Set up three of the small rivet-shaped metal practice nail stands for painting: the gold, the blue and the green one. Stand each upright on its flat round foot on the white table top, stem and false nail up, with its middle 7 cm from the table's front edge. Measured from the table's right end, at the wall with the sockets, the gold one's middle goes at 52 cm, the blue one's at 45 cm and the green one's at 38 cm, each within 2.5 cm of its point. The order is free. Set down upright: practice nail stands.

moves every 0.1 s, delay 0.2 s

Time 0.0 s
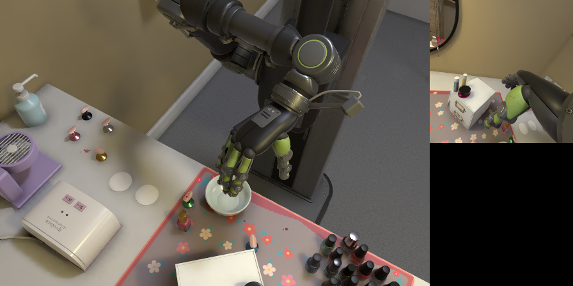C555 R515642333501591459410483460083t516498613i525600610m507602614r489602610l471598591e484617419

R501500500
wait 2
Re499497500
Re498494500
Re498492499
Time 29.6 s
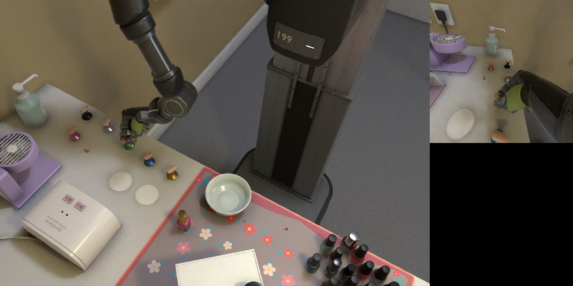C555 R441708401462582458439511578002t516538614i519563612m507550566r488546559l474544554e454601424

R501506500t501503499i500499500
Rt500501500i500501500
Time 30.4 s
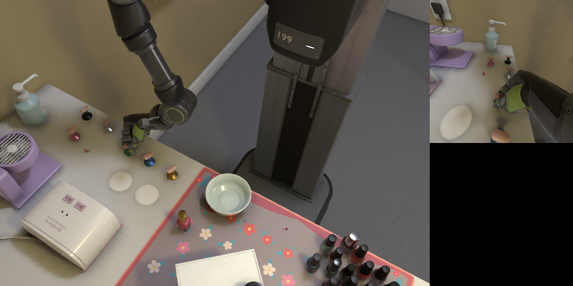C555 R441713401462582458439512578005t516536614i519564612m507550566r488546559l474544554e454605422

Rm500500503r500500503l500500503
Ri500502500m500500503r500500503
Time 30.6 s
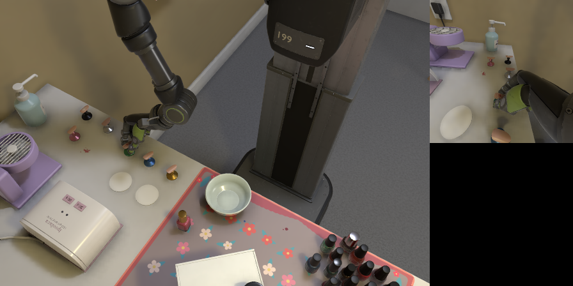C555 R441713401462582458439511578009t516534614i518568613m507550566r488546559l474544555e454605422

hold
Rl500500501
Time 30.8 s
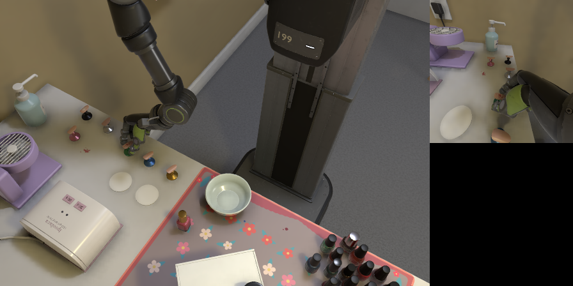C555 R441713401462582458439511578017t516528614i518573613m507550569r488546561l474544556e454605422

hold
hold
hold
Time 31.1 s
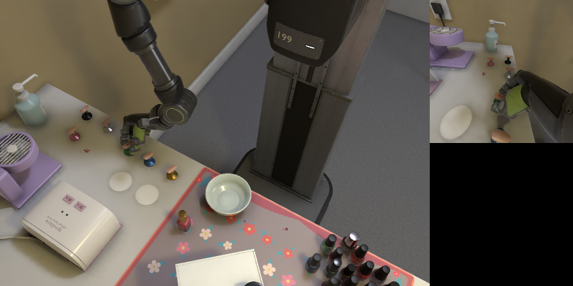C555 R441713401462582458439511578018t517527614i518572613m507550571r488546563l474544558e454605422

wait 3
R503493502
R504486504
R506477505
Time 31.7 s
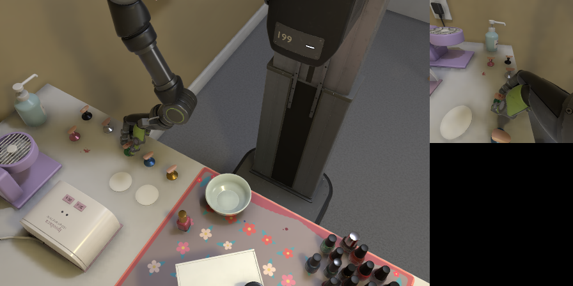C555 R441713401462582458439511578018t517527614i518572613m507550571r488546563l474544558e454605422

R506470504
R502462499
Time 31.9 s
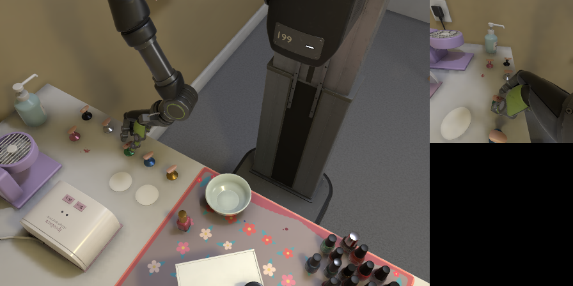C555 R442710402462582458439511578018t517527614i518572613m507550571r488546563l474544558e454603423

R498459494
R496464491
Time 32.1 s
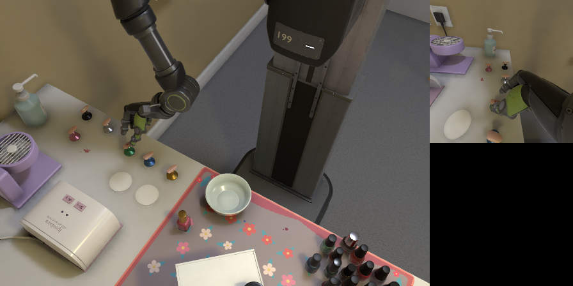C555 R443704403462582458439512578018t517527614i518572613m507550571r488546563l474544558e454598426

R496473492
R498485495
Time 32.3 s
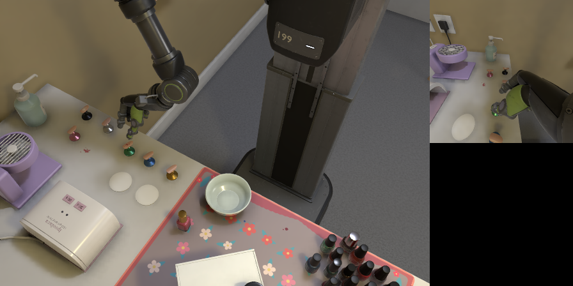C555 R442694402462582458439512578018t517527614i518572613m507550571r488546563l474544558e455591430

hold
hold
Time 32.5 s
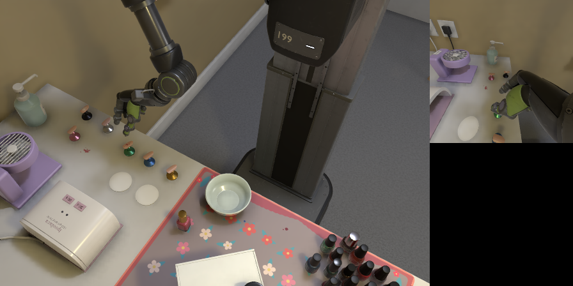C555 R441689400462582458439512578018t517527614i518572613m507550571r488546563l474544558e457586433

hold
hold
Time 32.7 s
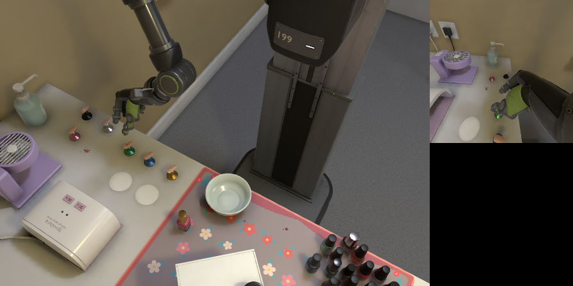C555 R441689400462582458439512578018t517527614i518572613m507550571r488546563l474544558e457585434

hold
R501499500
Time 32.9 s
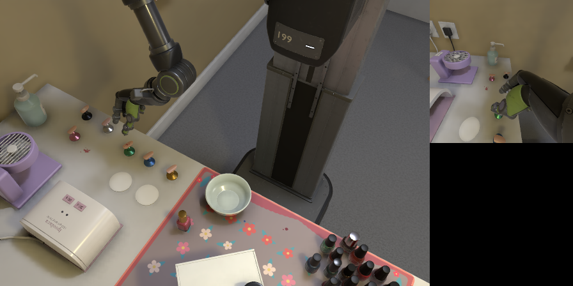C555 R441689400462582458439512578018t517527614i518572613m507550571r488546563l474544558e457585434

hold
hold
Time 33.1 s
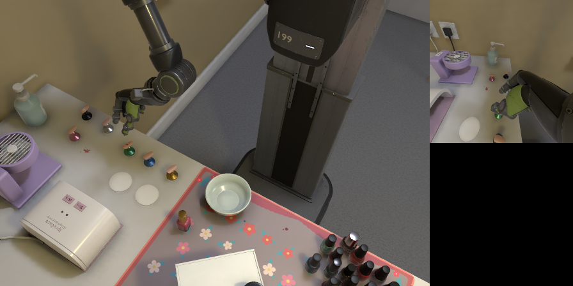C555 R441689400462582458439512578018t517527614i518572613m507550571r488546563l474544558e457585433

hold
hold
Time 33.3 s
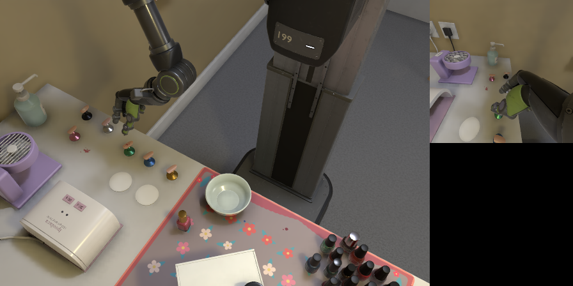C555 R441689400462582458439512578018t517527614i518572613m507550571r488546563l474544558e457585434

hold
hold
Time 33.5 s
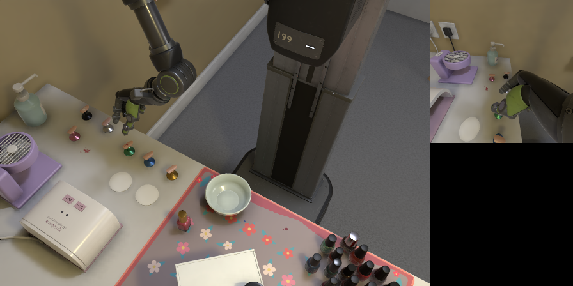C555 R441689400462582458439512578018t517527614i518572613m507550571r488546563l474544558e457585434

done
